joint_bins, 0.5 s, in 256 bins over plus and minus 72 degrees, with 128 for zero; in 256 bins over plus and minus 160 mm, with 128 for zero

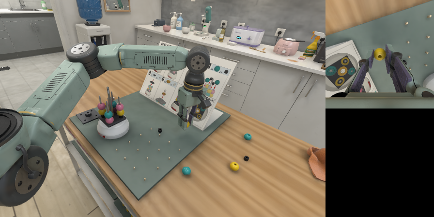R joints -32 107 83 97 72 95 49, 705 -166 75, 0 0 -100, -90 43 0, 26. Torso joints 602. Base. Camera 241 -349 470, 69 44 -57, 57 -82 6

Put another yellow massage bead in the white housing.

103 131 108 141 118 141 158 39 128 128 128 128
